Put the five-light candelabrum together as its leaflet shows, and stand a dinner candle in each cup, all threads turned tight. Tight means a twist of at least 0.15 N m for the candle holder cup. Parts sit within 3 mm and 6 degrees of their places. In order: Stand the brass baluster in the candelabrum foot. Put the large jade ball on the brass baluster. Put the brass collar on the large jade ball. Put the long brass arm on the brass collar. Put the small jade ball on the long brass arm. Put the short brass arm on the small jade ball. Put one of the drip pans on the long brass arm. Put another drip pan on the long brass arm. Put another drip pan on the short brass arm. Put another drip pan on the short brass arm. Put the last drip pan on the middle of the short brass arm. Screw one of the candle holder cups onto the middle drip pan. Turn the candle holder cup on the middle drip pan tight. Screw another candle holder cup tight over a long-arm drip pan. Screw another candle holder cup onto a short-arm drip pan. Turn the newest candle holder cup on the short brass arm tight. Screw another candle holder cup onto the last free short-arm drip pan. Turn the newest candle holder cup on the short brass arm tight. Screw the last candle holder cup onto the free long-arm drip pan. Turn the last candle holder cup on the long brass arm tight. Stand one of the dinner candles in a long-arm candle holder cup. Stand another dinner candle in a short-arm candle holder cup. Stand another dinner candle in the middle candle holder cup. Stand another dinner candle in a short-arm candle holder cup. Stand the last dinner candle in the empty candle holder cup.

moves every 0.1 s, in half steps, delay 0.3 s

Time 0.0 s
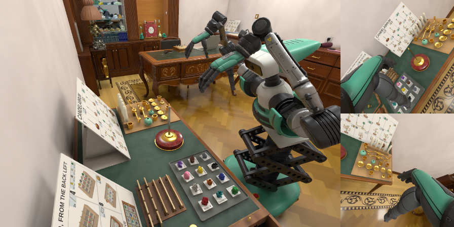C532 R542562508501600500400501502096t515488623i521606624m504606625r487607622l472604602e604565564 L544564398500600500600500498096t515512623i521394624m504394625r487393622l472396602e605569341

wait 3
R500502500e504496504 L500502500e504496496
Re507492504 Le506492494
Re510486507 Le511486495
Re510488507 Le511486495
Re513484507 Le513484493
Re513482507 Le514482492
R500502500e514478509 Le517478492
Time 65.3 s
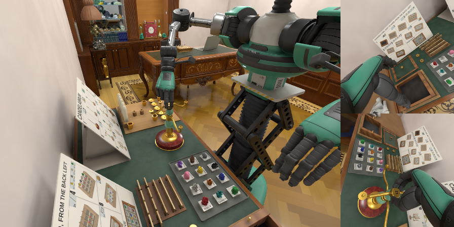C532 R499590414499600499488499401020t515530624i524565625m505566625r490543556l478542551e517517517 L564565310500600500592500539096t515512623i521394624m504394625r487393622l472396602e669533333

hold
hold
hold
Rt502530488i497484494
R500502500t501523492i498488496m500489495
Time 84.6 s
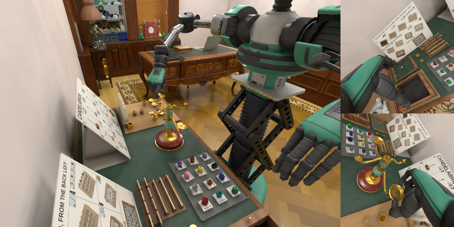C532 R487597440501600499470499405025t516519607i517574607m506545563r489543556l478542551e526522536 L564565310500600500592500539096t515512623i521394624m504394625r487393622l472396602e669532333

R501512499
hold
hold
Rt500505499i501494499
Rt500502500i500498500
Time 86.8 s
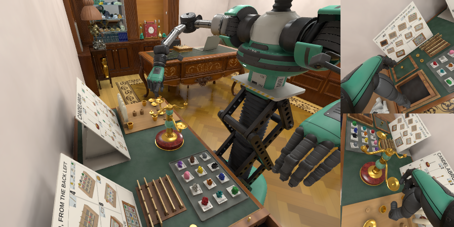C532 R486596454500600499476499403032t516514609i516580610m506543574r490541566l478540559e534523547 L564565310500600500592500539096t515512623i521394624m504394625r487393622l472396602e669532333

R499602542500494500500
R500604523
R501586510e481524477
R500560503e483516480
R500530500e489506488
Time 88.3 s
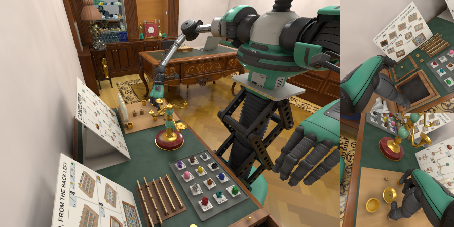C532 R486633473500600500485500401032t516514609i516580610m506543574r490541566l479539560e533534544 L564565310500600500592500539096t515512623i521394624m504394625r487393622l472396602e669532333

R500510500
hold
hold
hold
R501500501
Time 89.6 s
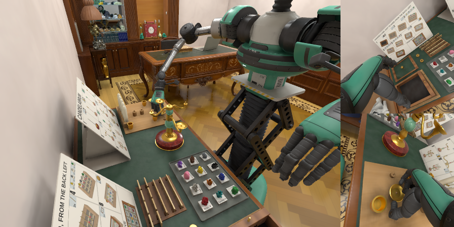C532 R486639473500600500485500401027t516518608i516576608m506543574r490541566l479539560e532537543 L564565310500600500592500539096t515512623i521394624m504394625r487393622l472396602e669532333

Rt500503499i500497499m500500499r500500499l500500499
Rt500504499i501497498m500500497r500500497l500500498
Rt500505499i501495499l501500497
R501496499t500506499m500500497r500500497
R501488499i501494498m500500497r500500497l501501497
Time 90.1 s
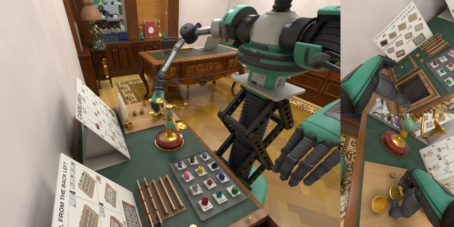C532 R486639473500600500485500401025t516519607i516574607m506543573r490540565l479539559e532537543 L564565310500600500592500539096t515512623i521394624m504394625r487393622l472396602e669532333

R496472493t501507499i501493498m500500497r500500497
R486452483t501508498m500500497r500500497l500500498
R475436463m500500497r500501497l500500498
R467426446e476472476
R460422433501498499500i501492498m500500497r500501497l500501498e468470464
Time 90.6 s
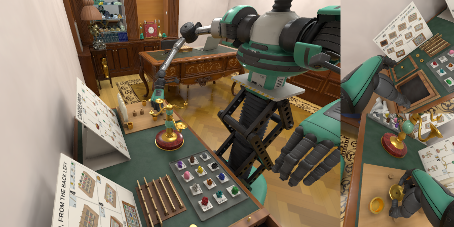C532 R485633471500600500485500401025t516519607i517574608m506543568r490540561l479540555e532535543 L564565310500600500592500539096t515512623i521394624m504394625r487393622l472396602e669532333

R459422429e467472460
R463426427e468476458
R467424423t501506498i501493497m500501499r500501499l500501499e470474454
R473426420t500504499i500496498e473474454
R482428415499500501500t500503499m500501500e473474449
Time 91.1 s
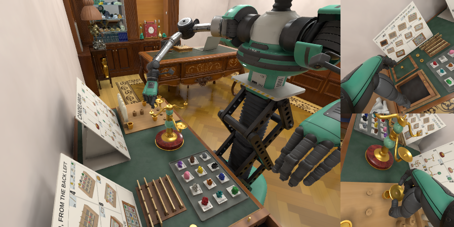C532 R476614455501600500485500401025t516519607i517574608m506543564r490541557l478541552e525528535 L564565310500600500592500539096t515512623i521394624m504394625r487393622l472396602e669532333

R492434414t500504499m500500501r500500501l501500501e475474449
R500434408i501495499e477472444
R512446405500498500500t500505499r500501500e477472436
R517448403t500506498i501494498m500501499l500500499
R524450404t500507498i501493498r500501498
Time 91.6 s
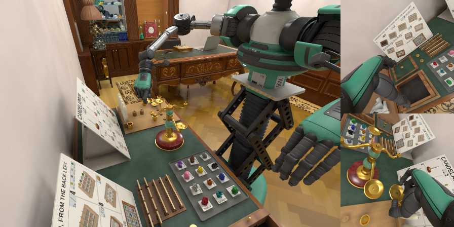C532 R472597433501600500486500401025t517519607i516574608m506544564r490542558l479541552e518521522 L564565310500600500592500539096t515512623i521394624m504394625r487393622l472396602e669532333

R530458407i501492497
R528462417e493474443
R524474438
R513484465m500500499
R506492486
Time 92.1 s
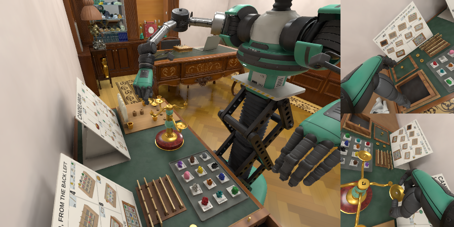C532 R478585409501600500487500401026t516519607i516574608m506545563r490543556l478541551e514515506 L564565310500600500592500539096t515512623i521394624m504394625r487393622l472396602e669532333

hold
hold
R499500501
R499514501
R499538501
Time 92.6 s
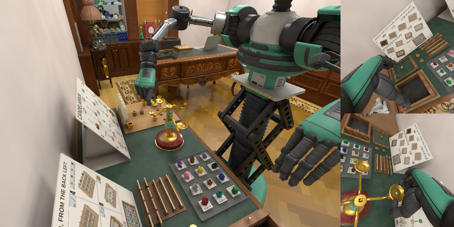C532 R480583404501600499487499401026t516519607i516574608m506545562r490543556l478541551e514513502 L564565310500600500592500539096t515512623i521394624m504394625r487393622l472396602e669532333

R499550501499500501500
R499544501
R500530503
R500522503e500504497
R499516504
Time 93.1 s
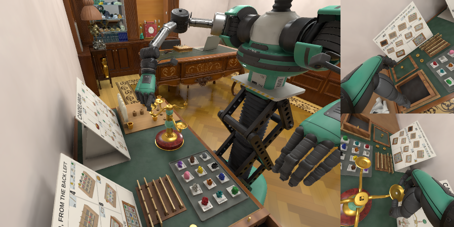C532 R479591404500600499487499401026t516519607i516574608m506545562r490543556l478541551e514518502 L564565310500600500592500539096t515512623i521394624m504394625r487393622l472396602e669532333

hold
hold
hold
Rt500506499i501494498
Rt500502500i500498500
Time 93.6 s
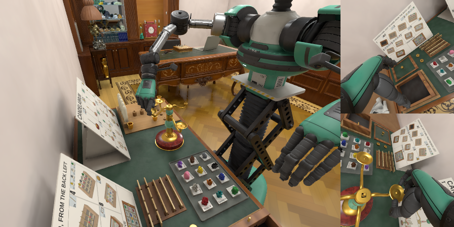C532 R479595405500600499487499401026t516519607i516574608m506545562r490543556l478541551e513519501 L564565310500600500592500539096t515512623i521394624m504394625r487393622l472396602e669532333

Rt500499500i500501500
Ri500502500
Rt500498500i500503500
Rt500497501i500503500
Rt499496502i499504502m500499502r500499502l500499501
Rm500499507r500498504l500499503
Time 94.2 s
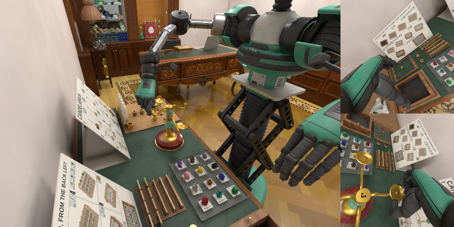C532 R479595405500600499487499401028t516518607i516576608m506545562r490543556l478541551e513519501 L564565310500600500592500539096t515512623i521394624m504394625r487393622l472396602e669532333

Rm500498507r500499503
Rm500499507r500499506l501499505
R500496503m500500505
R500480511500502500500r500499505l500500503
R500466528500504500500m500500502l500500502
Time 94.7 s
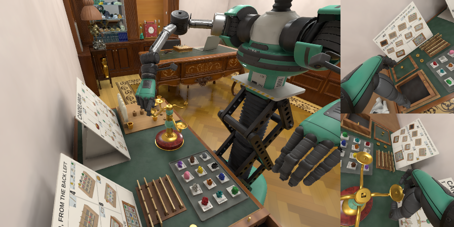C532 R479595405500600499487499401032t515514609i515580610m506543570r490541560l478540555e513519501 L564565310500600500592500539096t515512623i521394624m504394625r487393622l472396602e669532333

R497478564500510500500l500500502
R495502596501516499500m500500501r500500501e517482581
R494518614501520499500e524488591
R494522617501520499500e528494590
R494526614500518500500e537510593
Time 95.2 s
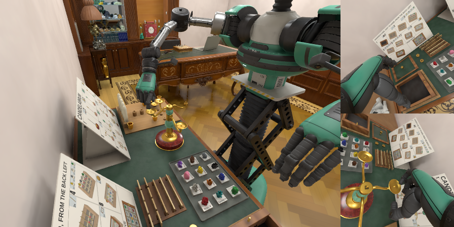C532 R479591417500600499480499402032t515514609i515580610m506543574r490540565l478540559e516515512 L564565310500600500592500539096t515512623i521394624m504394625r487393622l472396602e669532333

R492528613501518501500e539526587
R494534612503518500500
R494536612501518499500
R495542610501518499500
R494544609501518499500
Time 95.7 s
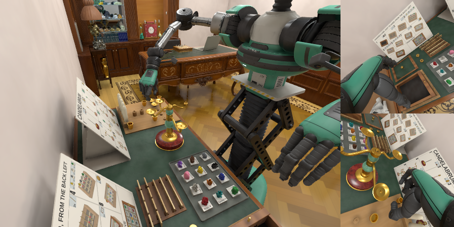C532 R477598446499600500464499407032t515514609i515580610m506543574r490540566l478540559e525518535 L564565310500600500592500539096t515512623i521394624m504394625r487393622l472396602e669532333

R494546606500518500500
R494550606500518500500
R494554603500518500500
R494556603501516499500
R494558600501516499500
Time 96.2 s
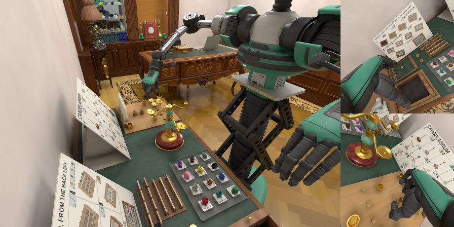C532 R476610474500600499449499414032t515514609i515580610m506543574r490540566l478540559e538524550 L564565310500600500592500539096t515512623i521394624m504394625r487393622l472396602e669532333

R493560593500516500500
R496558565500512500500
R499550534
R498530510
hold
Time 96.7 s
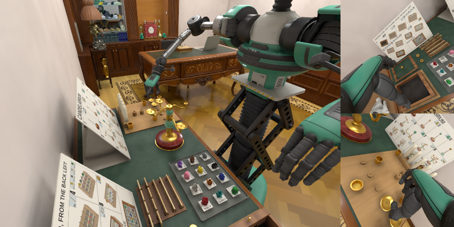C532 R474624498500600500438500422032t515514609i515580610m506543574r490540566l478540559e544528555 L564565310500600500592500539096t515512623i521394624m504394625r487393622l472396602e669532333

hold
hold
hold
hold
R503522500
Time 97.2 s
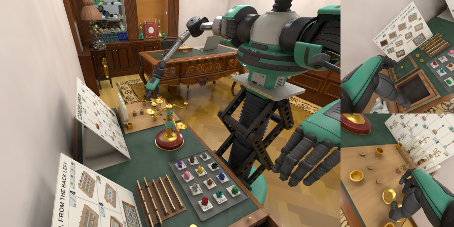C532 R474628499500600500438500422032t515514609i515580610m506543574r490540566l478540559e543529554 L564565310500600500592500539096t515512623i521394624m504394625r487393622l472396602e669532333

R504542501
R504552504
R500544503
R500526500
hold
hold
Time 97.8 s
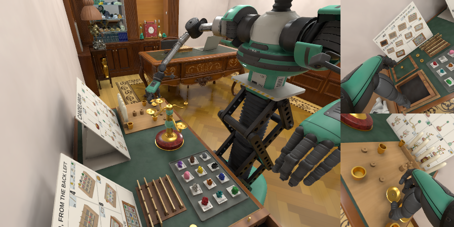C532 R475636500500600500438500422032t515514609i515580610m506543574r490540566l478540559e540532552 L564565310500600500592500539096t515512623i521394624m504394625r487393622l472396602e669532333

hold
hold
R500502503
hold
hold
hold
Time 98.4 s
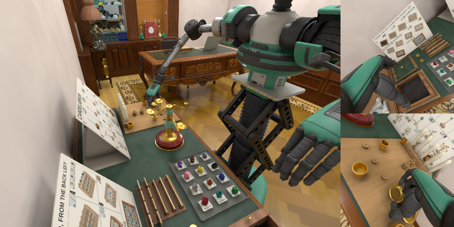C532 R475638499500600500438500422032t515514609i515580610m506543574r490540566l478540559e539533551 L564565310500600500592500539096t515512623i521394624m504394625r487393622l472396602e669532333

R500500500t501505498i501495498
Ri501490498
Rt501504498i501496498
Rt500499500
Rt500501500i501498499m500500499r500500499
Rt500502500i501496499m500500497r500500497l501500498
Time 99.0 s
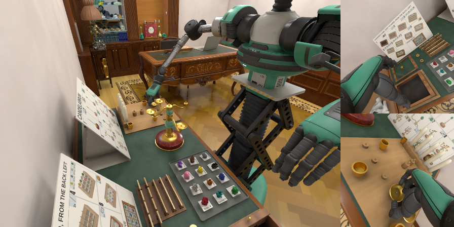C532 R475639500500600500438500422026t516517607i516574608m506543574r490540566l478540559e539533551 L564565310500600500592500539096t515512623i521394624m504394625r487393622l472396602e669532333

R500496500t500504499i500495499
R500490500i500495499m500500497r500500497l500500497
R504474493t500504499m500500497r500500497
R512452480500498500500t501505499i501494499m500500497l500500498
R522436459500494500500t501506498i501493498m500500497r499501498l500501498
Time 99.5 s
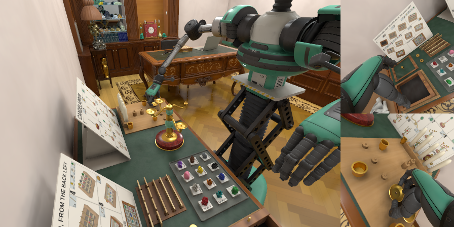C532 R475638500500600500438500422025t516518607i517573607m506544571r491540563l479540557e540532551 L564565310500600500592500539096t515512623i521394624m504394625r487393622l472396602e669532333

R534430440500492500500
R542430426500490500500t500507498i501492497m500500497r500501498l500501498
R545430423500490500500
R545432423500490500500m500500497r500501497l500501498
R544432422500488500500
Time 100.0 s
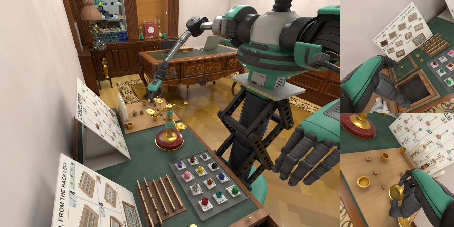C532 R480625490500600500441500419025t517518607i516573608m506544567r490541560l478541554e544527555 L564565310500600500592500539096t515512623i521394624m504394625r487393622l472396602e669532333

R547436419500488500500
R548438417500488500500m500501499r500501499l500500499
R547440416499488499500
R548442415499486499500
R550446413500486500500
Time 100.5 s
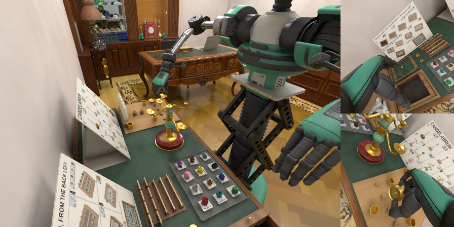C532 R492608470500600500449500414025t516518607i516573608m506544564r490542557l478542552e544525555 L564565310500600500592500539096t515512623i521394624m504394625r487393622l472396602e669532333

R551450412500486500500
R550452410499488499500
R550456410499488499500
R551458412500488500500e447480437
R551460412500488500500e449476433
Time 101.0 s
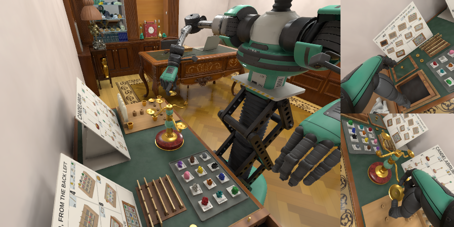C532 R504594447500600500460500408025t516518607i516573608m506545563r490543556l478542551e534523547 L564565310500600500592500539096t515512623i521394624m504394625r487393622l472396602e669532333

R545464423499490499500e457480433
R534474443499492499500
R520486466
hold
R501498499
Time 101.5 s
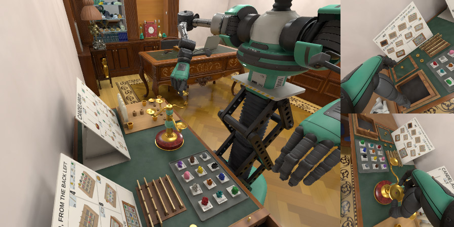C532 R516584426501600500469500405025t516519607i516573608m506545563r490543556l478542551e523518531 L564565310500600500592500539096t515512623i521394624m504394625r487393622l472396602e669532333

hold
hold
R499524499
R497546500499500501500
R499550501
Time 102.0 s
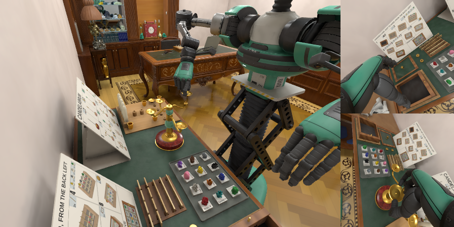C532 R518583423501600500470500405025t516519607i516573608m506545563r490543556l478542551e522518530 L564565310500600500592500539096t515512623i521394624m504394625r487393622l472396602e669532333

R499536501
R500528500
R500522500
R500512500
R500504500
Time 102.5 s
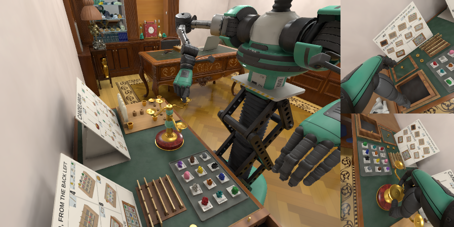C532 R518592423501600499470499405025t516519607i516573608m506545563r490543556l478542551e521523529 L564565310500600500592500539096t515512623i521394624m504394625r487393622l472396602e669532333

hold
hold
Rt500503499i501496499
Rt501500500i500499500
Rt499499500i500501500
Rt498498501i499502500
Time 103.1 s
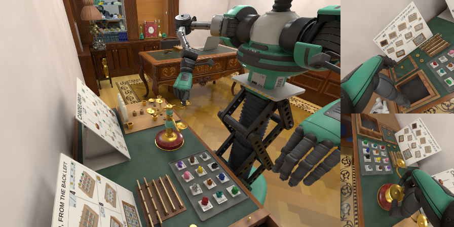C532 R518595423500600499470499405025t516519607i516573608m506545563r490543556l478542551e521523528 L564565310500600500592500539096t515512623i521394624m504394625r487393622l472396602e669532333

Rt498497501i500503500
Rt500495503i499506502m500499503r500499502l500500501
Rt500497501m500500506r500499504l500500503
Rm500499507l501498505
R499490504m500500506r500499506l501499503
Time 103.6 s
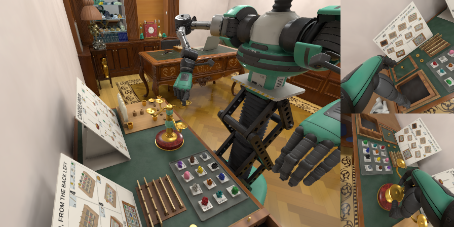C532 R518595423500600499470499405029t515516608i516576608m506545563r490543556l478542551e521523528 L564565310500600500592500539096t515512623i521394624m504394625r487393622l472396602e669532333

R493472513m500500505l501498504
R481474535r500499505e521484536
R465498564m500500502r500500502l501499503e534488556
R453522587501500499500r500500502l500500502e545502567
R447532595
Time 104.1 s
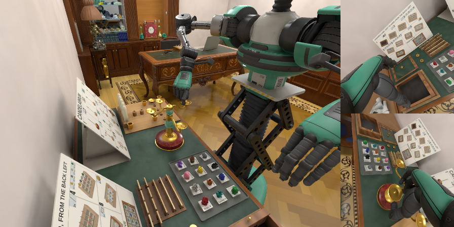C532 R517591425500600499470499405033t515514609i515580610m506544573r490541564l479539557e523522532 L564565310500600500592500539096t515512623i521394624m504394625r487393622l472396602e669532333

R449534594501498499500
R449534594
R449534591
R449536591
R449538591
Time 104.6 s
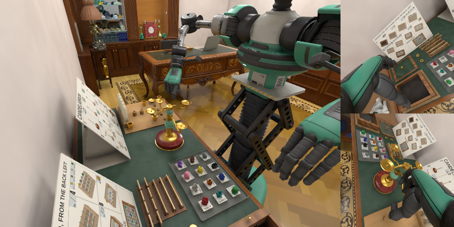C532 R505597447501600499470500404033t515514609i515580610m506544574r490541566l478539560e535524548 L564565310500600500592500539096t515512623i521394624m504394625r487393622l472396602e669532333

R450540592
R449540591
R449540591500498500500
R449542588
R450544590
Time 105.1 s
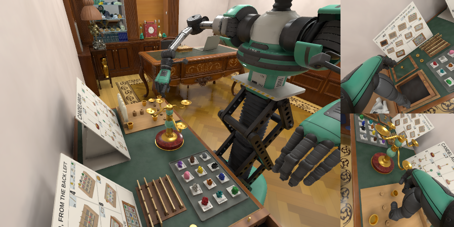C532 R492607470501600500470500405033t515514609i515580610m506544574r490541566l478539560e544526555 L564565310500600500592500539096t515512623i521394624m504394625r487393622l472396602e669532333

R450546587
R450546587
R450546587e479508484
R452544585e475512480
R458538574501498501500e472514477
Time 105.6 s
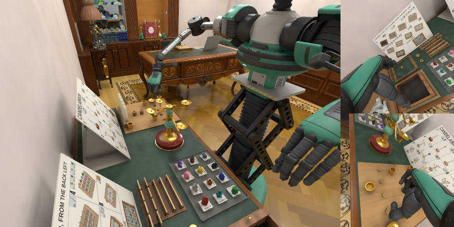C532 R479618494501600500471500404033t515514609i515580610m506544574r490541566l478539560e544528555 L564565310500600500592500539096t515512623i521394624m504394625r487393622l472396602e669532333

R471530556
R481516532
R493506513
hold
hold
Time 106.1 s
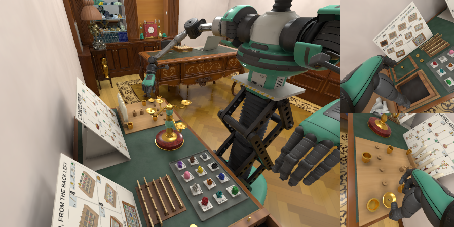C532 R469628512500600500471500404033t515514609i515580610m506544574r490541566l478539560e538531550 L564565310500600500592500539096t515512623i521394624m504394625r487393622l472396602e669532333

R503522500
R504546501
R503554500e490534484
R500544500e496534487
R501528501
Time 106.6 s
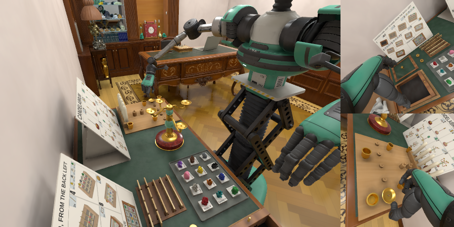C532 R469631513500600501471501404033t515514609i515580610m506544574r490541566l478539560e537533549 L564565310500600500592500539096t515512623i521394624m504394625r487393622l472396602e669532333

hold
hold
hold
hold
hold
